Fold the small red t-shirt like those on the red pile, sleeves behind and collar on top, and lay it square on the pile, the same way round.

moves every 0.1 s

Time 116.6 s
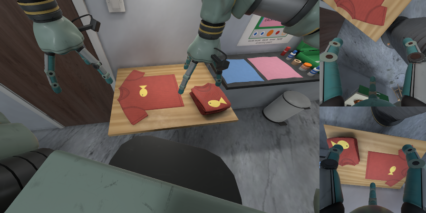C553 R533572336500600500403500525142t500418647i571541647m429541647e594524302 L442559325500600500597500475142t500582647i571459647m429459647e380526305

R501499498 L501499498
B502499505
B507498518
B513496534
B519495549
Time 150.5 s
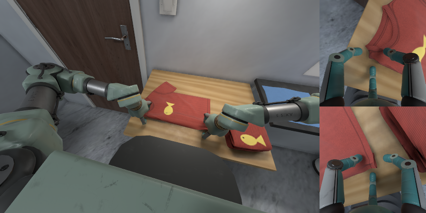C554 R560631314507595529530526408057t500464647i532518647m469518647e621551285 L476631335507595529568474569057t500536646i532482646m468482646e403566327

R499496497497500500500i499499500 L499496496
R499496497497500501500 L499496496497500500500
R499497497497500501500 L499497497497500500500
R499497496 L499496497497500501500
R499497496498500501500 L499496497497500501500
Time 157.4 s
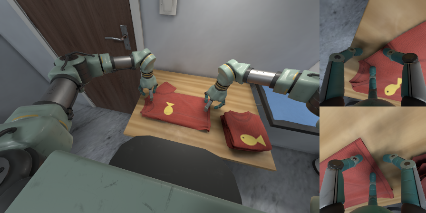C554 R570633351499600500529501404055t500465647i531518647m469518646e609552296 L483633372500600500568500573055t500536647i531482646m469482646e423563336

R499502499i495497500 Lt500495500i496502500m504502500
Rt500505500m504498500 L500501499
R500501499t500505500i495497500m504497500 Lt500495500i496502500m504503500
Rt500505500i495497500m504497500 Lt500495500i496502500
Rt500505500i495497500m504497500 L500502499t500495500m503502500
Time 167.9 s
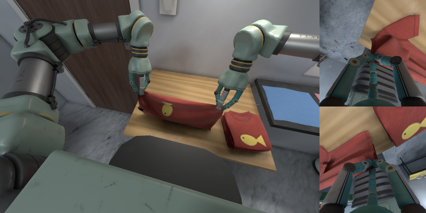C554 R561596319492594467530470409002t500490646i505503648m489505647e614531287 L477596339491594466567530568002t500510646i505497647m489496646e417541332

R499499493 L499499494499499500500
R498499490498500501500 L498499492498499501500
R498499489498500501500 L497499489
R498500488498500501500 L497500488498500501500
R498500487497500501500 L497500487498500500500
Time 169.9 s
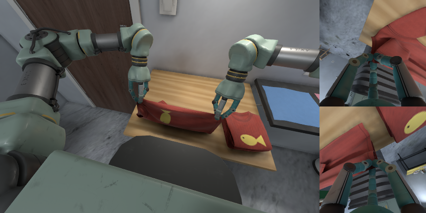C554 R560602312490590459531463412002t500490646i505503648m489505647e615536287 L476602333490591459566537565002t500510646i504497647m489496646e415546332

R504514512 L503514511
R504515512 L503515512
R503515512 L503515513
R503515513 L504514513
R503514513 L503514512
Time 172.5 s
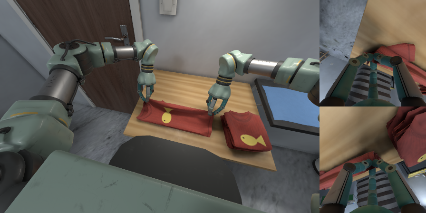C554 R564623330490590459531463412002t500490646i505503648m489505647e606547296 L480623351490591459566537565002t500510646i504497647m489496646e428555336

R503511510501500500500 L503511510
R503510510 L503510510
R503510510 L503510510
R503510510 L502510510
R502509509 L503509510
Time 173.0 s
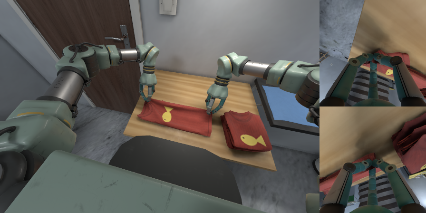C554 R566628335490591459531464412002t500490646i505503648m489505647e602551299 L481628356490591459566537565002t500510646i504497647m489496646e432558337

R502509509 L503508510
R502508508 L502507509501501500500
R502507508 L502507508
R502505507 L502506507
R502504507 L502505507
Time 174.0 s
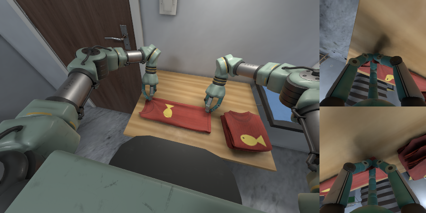C554 R567633341490591459531464412002t500490646i505503648m489505647e596555302 L483633362490591459567536565002t500510646i504497647m489496646e440561338

R500499499
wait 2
R500498500501500500500t500524484i467481469m531484474 L500498500t500477484i470518470m530515476
R500497500502500500500t500504494i489494488m512495489 L500497500502500500500t500497494i491506488m511504491
R501496501503500500500t500480500i518510498m487509499 L500497501t500520500i519490498m487490500
R501496501503500500500t500476501i528517499m477515500 L500496501503499499500t500525501i529484500m478485501
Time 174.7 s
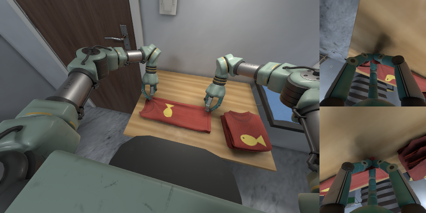C554 R567633342490591461531465411005t500488644i506503645m489505644e596555302 L483633363490591461567536565006t500513644i507497644m488495643e440560338

R501496501503500499500t500469502i532520500m474517501 L500496501503499499500t500531502i532481501m474482503
R500496501503500499500t500483501i521513501m482511501 L500496501503500499500t500516501i521488501m483489502
R500496501503500499500t500493500i508505500m493504500 L500496501503500499500i508495500m493496500
R500497501503500500500t500498500m500500501 L501497501503500499500t500502501i500500501m499500500
R501497501503500499500t500501500 L501496501m501501500
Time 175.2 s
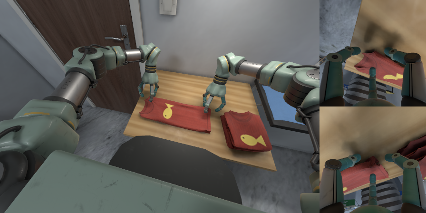C554 R568632343491593465531469410064t500460647i535520646m465520646e598554301 L483632364491593465567532567064t500540646i535480646m465480646e438560338

R501497501i499499500m501499500 L500496501503500500500t500499500
R500496501503500499500 L500496501503500500500
R500496501 L500496501503500499500
R500496501503500500500 L501496501503500499500
R501496500503500499500 L501496501
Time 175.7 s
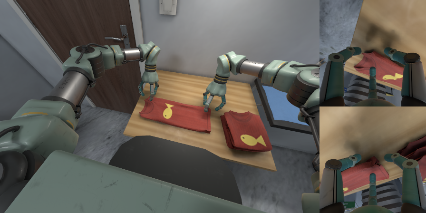C554 R568631344492595468530472409062t500461646i534520646m466519646e599553300 L484631365492595468567528568062t500539646i534481647m466480646e437559337

R501495500 L501495501502499500500
R501494500503499500500 L500494500502498500500
R500492501503498500500 L500491500503497500500
R500489501504496500500 L500489500504496499500e494500499
R499485502505495500500 L501486499506495499500
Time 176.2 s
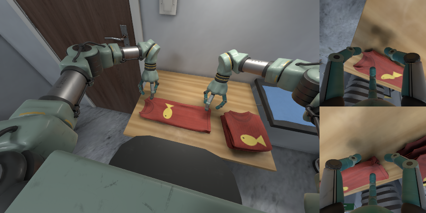C554 R568628345493596473532476408062t500461646i534520646m466519646e601551299 L484628366493596472565525572062t500539646i534481647m466480646e435557337

R498483502506494500500 L501485498506494499500
R497482502507494499500 L502483497507494500500
R497483501507493499500 L502483495507493500500
R496484501507493499500 L503483493507493500500
R495485500507493500500 L503484491508493499500
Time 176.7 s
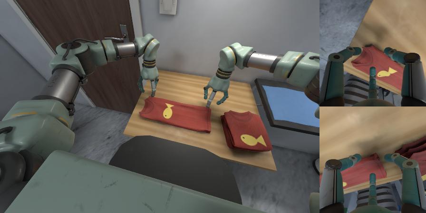C554 R567621347496598482541485410062t500461646i534520646m466519646e603545298 L485621365496598481558518580062t500539646i534481647m466480646e429555336

R494486500507493500500 L503486489507493499500
R493487499507493500500 L503488488507493499500
R493490499506494500500 L503490488506494500500
R494492498505495500500 L503492488505495500500
R495494498504496500500 L503494490504497500500
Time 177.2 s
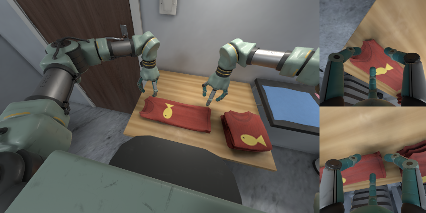C554 R565617347497600491549493413062t500461646i534520646m466519646e605542296 L486617361498600491550509586062t500539646i534481647m466480646e424553335

L502496493502497500500
R498497499502499500500
hold
L500499498
hold
hold
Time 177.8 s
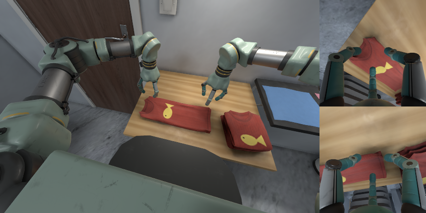C554 R564616347498600494551496414062t500461646i534520646m466519646e606541295 L487616360498600493548507588062t500539646i534481647m466480646e423553335

R499499499500499500500 L500498497
R497499500500498500500 L501498494501499500500
R494499501500496500500 L503498489501496500500
R491499502500494500500 L505498484501494500500
R487498502500492500500 L507498479501492500500
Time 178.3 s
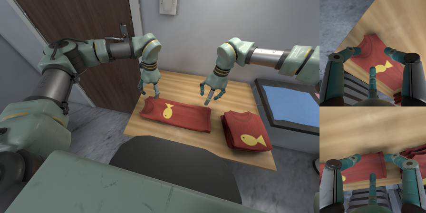C554 R561616348498600493556496417062t500461646i534520646m466519646e604541296 L488616356498600494543506590062t500539646i534481647m466480646e423554335

R484498503500491500500 L509498475501491500500
R482498504501489500500 L510498472501489499500
R480498505501487501500 L512498470501487499500
R479499506501486501500 L514499469501486499500
R477499506500485501500 L516499467501485500500
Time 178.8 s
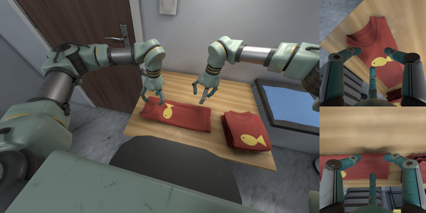C554 R553616351498600494570497429062t500461646i534520646m466519646e598541300 L493616344500600495527504596062t500539646i534481647m466480646e423557335

R476500505500483501500 L517500467501484500500
R475500505501482501500 L518499468501482500500
R474501505501481501500 L518501469501481499500
R474501505501481501500 L519501470501481499500
R475502504501481501500 L519502472501481499500
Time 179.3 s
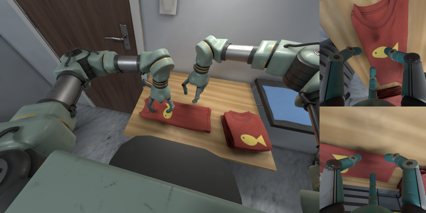C554 R542617353499600494587498450062t500461646i534520646m466519646e589541305 L501617331501600497500503600062t500539646i534481647m466480646e429562336

R476503503501481501500 L520503475501480500500
R478504502501480501500 L519504478502480500500
R479505502500480501500 L519505480502480500500
R480506502500480501500 L517506482502480499500
R482507501501480501500 L516507484501481499500
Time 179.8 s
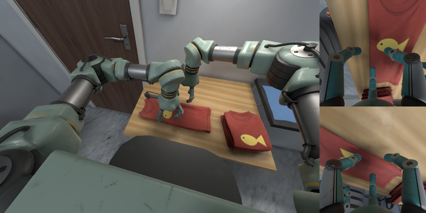C554 R533619355499600494598499478062t500461646i534520646m466519646e581542308 L509619323502600500470500595062t500539646i534481647m466480646e439567337

R484507501501481502500 L514507486501481499500
R486507500501482502500 L513507489501482500500
R489508500501483501500 L511508491502482500500
R491509500501483501500 L510509493502483500500
R493509499500484501500 L507509494502484500500e509508498
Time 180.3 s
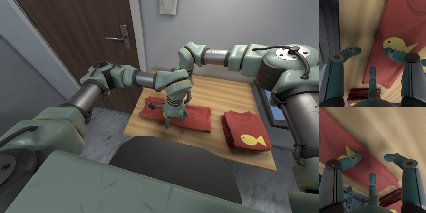C554 R527623356499600495600501505062t500461646i534520646m466519646e576545310 L514623319502600503446498584062t500539646i534481647m466480646e446573336

R494509499500485501500 L506509495501486500500e505506499
R496508499500487501500 L504508497501487499500e503503499
R497508499501489500500 L503508497501489500500e503504499
R499506499501491500500 L502506498501491500500e501502500
R499505498501492500500 L501505498501493500500e501501500
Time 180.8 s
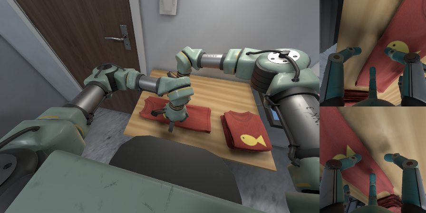C554 R526627356499600495597502523062t500461646i534520646m466519646e574548310 L516627318501600505432497573062t500539646i534481647m466480646e449575336

R500503498500494500500 L500504499501494500500e500501500
R500502498500496500500 L500502499e499501500
L500500499500498500500
hold
R500499499
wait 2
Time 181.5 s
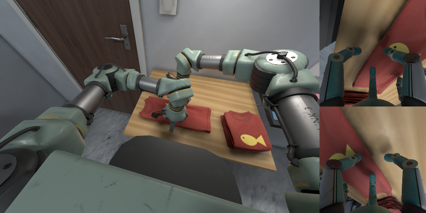C554 R526628356500600495596502528062t500461646i534520646m466519646e573548311 L516628318501600505428497570062t500539646i534481647m466480646e449575336

R500500499 L500501499
R500502499 L500503499
R500504499 L501506499
R500507499501500501500 L501507499499500500500
R500508499 L501509499
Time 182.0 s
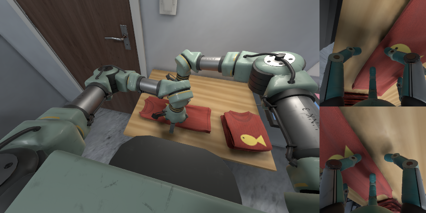C554 R526631356499600495596502528062t500461646i534520646m466519646e573550311 L516631318501600505428498570062t500539646i534481647m466480646e449576335

R500509498 L501509500499500500500
R500508498501500500500 L500509500
R500507498 L500508499
R500506499501500500500 L500506499
R500504499 L500504499
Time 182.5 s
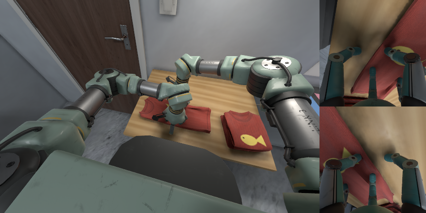C554 R525634356499600496596502528062t500461646i534520646m466519646e574552311 L516634318501600504428498570062t500539646i534481647m466480646e448579334

R500503499 L500503499499500500500
L500503499
hold
L500502499
R500502499m500500501 Li500499500
hold
L500501499
hold
Lt500499501m500500501
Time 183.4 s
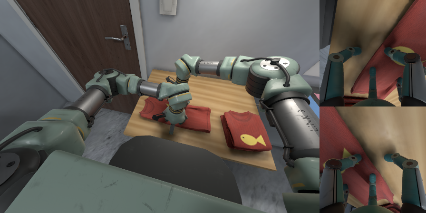C554 R525633358499600496596502528062t500461646i534520646m466519646e573551313 L516633320501600503428498570062t500539647i534480647m466481647e448578336

R501501499 L500502499
Rm501501501
L500502499500500500500
Rt500500501
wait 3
Lt500500499
hold
Rt500506499i496498500m505497500 Lt500494500i496503500m504503500
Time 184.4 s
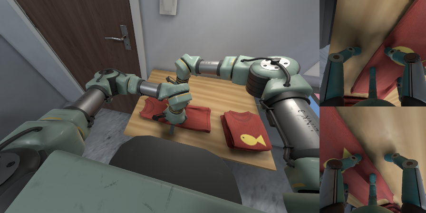C554 R525633358499600496596502528062t500461647i534520646m466519647e573551313 L516633320501600504428498569062t500539646i534481647m467481647e448578336

R500502498 L500501500t500495500
R500501497t500506500 L500501501m505503500
R500501497t500505500i496498500m505497500 L500502501t500495500i495502500m505503500
R500501497t500505500i496498500 L500502501t500495500i495502500m505503500
R500502497t500505500m504497500 Lt500495500i496502500
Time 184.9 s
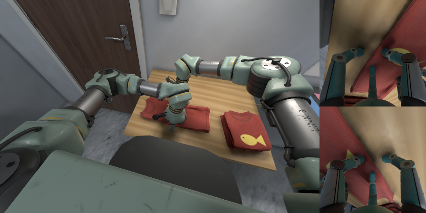C554 R525633357499600496596502528049t500469647i528517646m471517647e573551313 L516633321502600504428498569048t500532647i527484647m472483647e448578336

R500502497t500505500i496498500m504497500 L500501501t500495500i496503500m504503500
R500501497t500505500i497498500m504497500 L500502501t500495500i496503500m504503500
R500501497t500505500i497498500m504497500 Lt500495500i496503500m504503500
R499502497t500505500i497498500m504497500 L501502501t500495500i496503500m504503500
R499502496t500505500i497498500m504497500 Lt500495500i495502500m504503500
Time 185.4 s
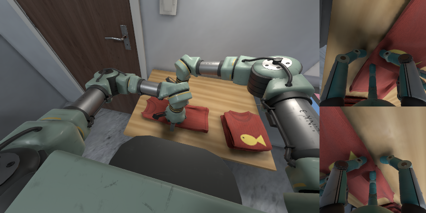C554 R525633356499600496596502528037t500475647i524514646m476514646e574551312 L516633322501600504428498569035t500526646i522488647m477486646e448578336

Rt500505500i497498500m504497500 L501501501t500495500i495502500
R500501496t500505500i497498500 Lt500495500i495502500m503503500
Rt500505500i497498500m503498500 L500502501t500495500i496503500m503503500
R500502497t500505500i497498501m503498501 L500502501t500496500i496503500m503503500
R500502497t500505500i497498501m503498501 Lt500496500i496503500m503502500
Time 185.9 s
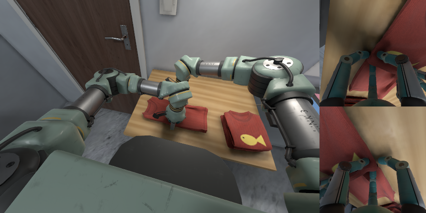C554 R524633355498600496596502528026t500482647i520511647m481512646e574551312 L517633323501600504428498570023t500520646i515491647m482489646e448577336

R500502496t500505500i496498500m503497500 L501501501t500496501i495503500m503502501
Rt500505500i495497500m504497500 Lt500496501i495503500m503502501
R501502497t500505500i495497500m504497500 L501502501t500495500i495503499m503503500
Rt500505500i495497500 Lt500494500i495503500m504503500
R501502498t500505500i495497500m504497500 Lt500494500i495503500m504503500
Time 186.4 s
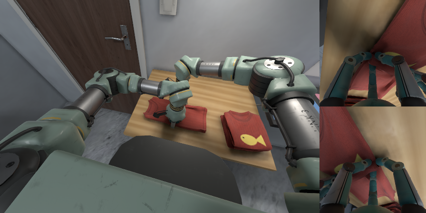C554 R524633355499600496596502528015t500488647i514508647m485510647e575550312 L517633324501600504428498569012t500514647i510494647m486491647e448577337

Rt500506500i495497500m504496500 L500502499t500499500i495503500m504503500
R501501499t500500499i494497500m504496500 Li494504499m505503500
Rt500499499i494496499m500498499 Lt500501499i493504498m505504499
Ri493496499 L499502498i493504498m502501499
Ri493496499 Lt500498499i496502497m503502498
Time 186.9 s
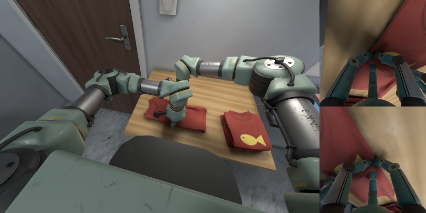C554 R524633355499600496596502528011t500488647i509505648m485509647e574550312 L517633323502600504428499570008t500515647i506497648m487493647e448577337

Ri493496499 Lt500487494i483509488m516509490
Ri492496498 L499502499t500477487i472516476m529516479
R500501498t500505498i490494494m506496497 Lt500471481i465520466m535520470
Rt500517491i477486482m520488488
Rt500526483i467480468m531482476
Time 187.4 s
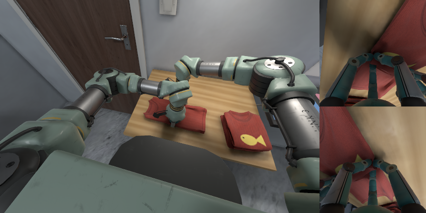C554 R525634353499600496596502528006t500489646i505504648m487507645e575552310 L517634322502600504428499569004t500512646i505497647m489494646e448579335

Rt500529481i465478464m532481473
Rt500528481
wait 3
L499500498
R501499499501501499500 L499498498499500501500
R501497499 L499497499
R501495499 L500495499
R501492499 L500493499
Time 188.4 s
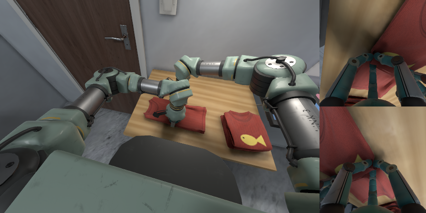C554 R525634353499600497596501527005t500490646i505504648m488507645e575551310 L517634321501600503428499569004t500512646i505497647m489494646e448578335

R500490499 L500490498
R500488499 L500489498
R500487499 L500487498
R500486499 L500486499
R500485499 L500484499
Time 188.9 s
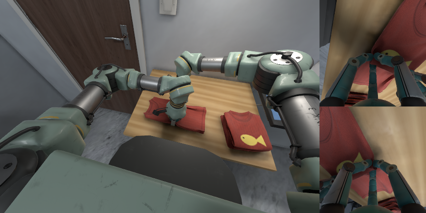C554 R525629353499600497596501527005t500490646i505504648m488507645e576548310 L517629321501600503428499570004t500512646i505497647m489494646e449575335

R500484499 L500483499
R500482499 L500483498
R500481499 L500482498
R501480499 L500481498
R501480499 L500480499
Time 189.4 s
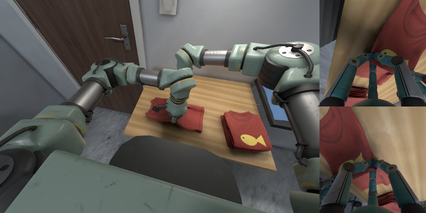C554 R525621353499600497596501527005t500490646i505504648m488507645e576543310 L517622321501600503428499570004t500512646i505497647m489494646e449571337

R500479499 L500479499
R500479499 L500479499
R500479499 L500478499
R500478499 L500478499
R500478498 L500478499
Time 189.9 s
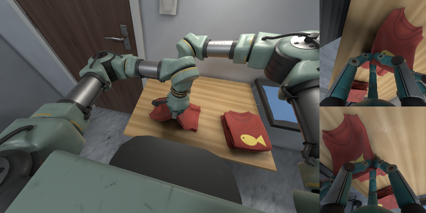C554 R525613353499600497596501527005t500490646i505504648m488507645e576538309 L517613321501600503428499570004t500512646i505497647m489494646e450564338

R500477498 L500478498
R500478499 L500478498
R500478499 L500478499
R500478499 L500478499
R499479498 L500479499
